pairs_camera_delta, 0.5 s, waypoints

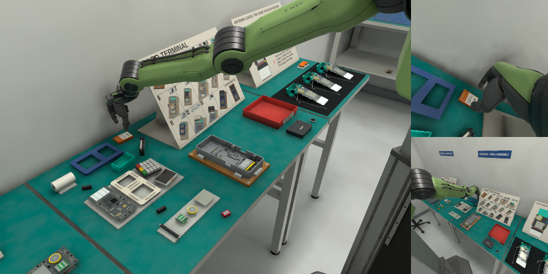R -274 -44 1043, 2 81 59, -70 -41 59, 27, tips 15 18 124, 15 76 126, 6 43 74, -10 41 66. Base. Camera 1443, 0 -82 -57

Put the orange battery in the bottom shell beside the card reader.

position x=+1 y=+39 z=+26 rotation rx=+0.1 ry=+0.1 rz=-0.1 thumb thumb_x=+0 thumb_y=+0 thumb_z=+0 middle middle_x=+1 middle_y=+0 middle_z=+0 ring ring_x=+0 ring_y=+0 ring_z=+0 | base forward=+0 left=+0 turn_left=+0.0
